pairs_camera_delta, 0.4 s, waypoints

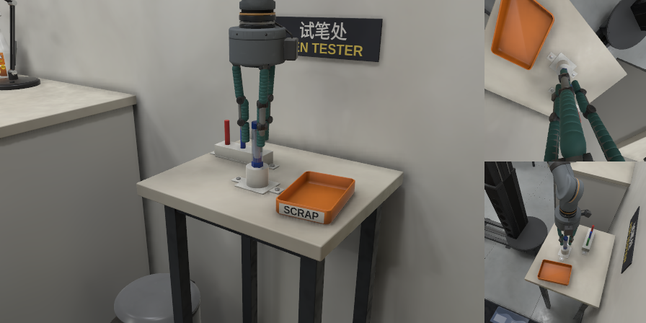R 28 -49 863, 1 94 35, -69 26 -68, 29. Camera 362, -2 -94 -35

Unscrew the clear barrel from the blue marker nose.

position x=+0 y=+0 z=+0 rotation rx=+0.4 ry=+48.2 rz=+18.0
